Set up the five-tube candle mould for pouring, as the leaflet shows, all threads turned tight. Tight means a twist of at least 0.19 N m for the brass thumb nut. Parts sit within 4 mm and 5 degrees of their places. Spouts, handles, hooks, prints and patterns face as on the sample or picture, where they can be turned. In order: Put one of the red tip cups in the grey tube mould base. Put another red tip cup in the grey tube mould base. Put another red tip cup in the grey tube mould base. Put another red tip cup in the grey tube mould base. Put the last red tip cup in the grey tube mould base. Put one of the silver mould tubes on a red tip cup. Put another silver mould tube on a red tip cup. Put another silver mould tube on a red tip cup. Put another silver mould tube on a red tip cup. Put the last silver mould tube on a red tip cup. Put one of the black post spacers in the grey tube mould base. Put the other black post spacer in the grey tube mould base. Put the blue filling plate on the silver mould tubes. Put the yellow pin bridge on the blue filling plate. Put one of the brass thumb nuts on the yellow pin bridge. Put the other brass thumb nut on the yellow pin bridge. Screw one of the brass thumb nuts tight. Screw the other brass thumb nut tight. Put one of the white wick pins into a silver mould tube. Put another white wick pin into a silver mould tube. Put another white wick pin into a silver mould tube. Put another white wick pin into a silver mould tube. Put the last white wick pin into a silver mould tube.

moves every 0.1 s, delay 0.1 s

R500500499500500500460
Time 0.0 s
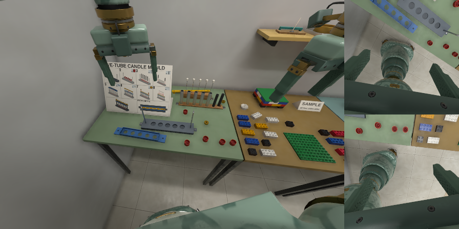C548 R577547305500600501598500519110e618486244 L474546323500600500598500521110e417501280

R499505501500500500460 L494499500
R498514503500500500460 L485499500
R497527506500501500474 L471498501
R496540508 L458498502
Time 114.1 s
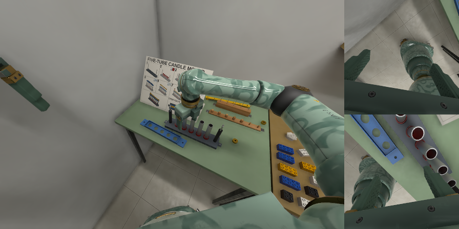C548 R513607329501600499580500560078e582558312 L415546291500600500598500521110e372509236

R450520506501488501500e451519504
R452522509501488501500e452519500
R455526512501487500500
R460529516501487500500
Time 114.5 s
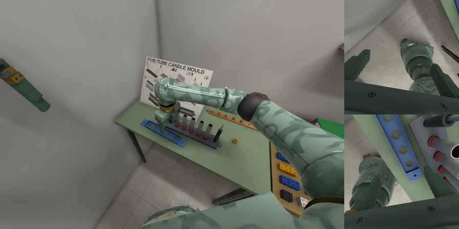C548 R495616332500600499570501572078e566564313 L415546292500600500598500521110e372509236

R465530519501488501500
R473528520501490501500
R481525518501492501500
R489518515501494501500
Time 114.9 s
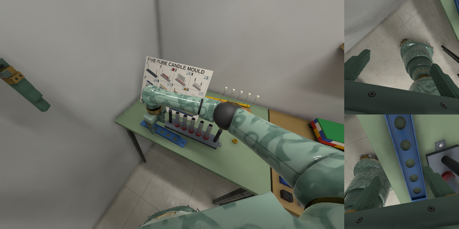C548 R481628340501600499557500582078e547570310 L415546292500600500598500521110e372509236

R494512510501496501500
R498507505
hold
R501500501
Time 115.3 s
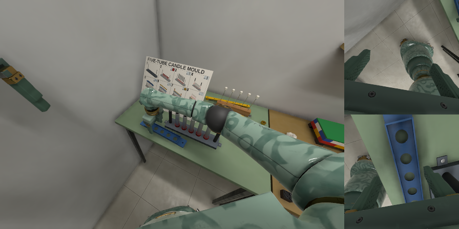C548 R478632344500600500553500585078e540572308 L415546292500600500598500521110e372509236

hold
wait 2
L501499499
hold
hold
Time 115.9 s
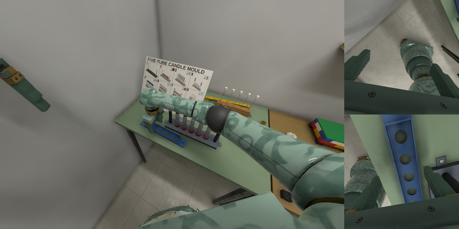C548 R478632344500600500553500585078e541572308 L415546292500600500598500521110e372509236

hold
R500506500500501500500
R500514501500502500500
R500519501
R501521501
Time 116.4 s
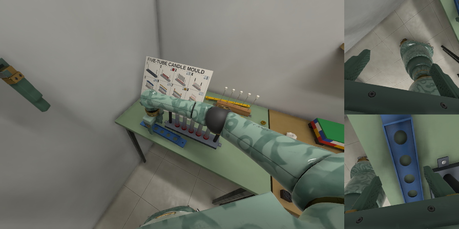C548 R478635344500600500554500584078e540573307 L415546291500600500598500521110e372509236

R501518500
R500512499
R500505499
hold
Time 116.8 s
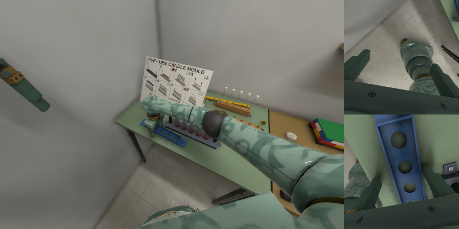C548 R478643345500600500554500584078e537575305 L415546291500600500598500521110e372509236

hold
R501500500500500500463
hold
hold
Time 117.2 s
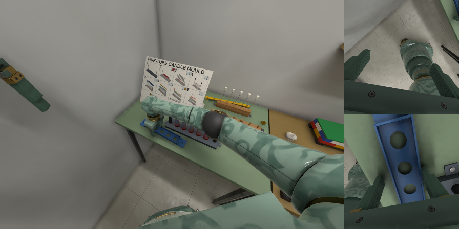C548 R479643345500600500554500584051e538575305 L415546292500600500598500521110e372509236

hold
R500498500
R500491500
R500481500
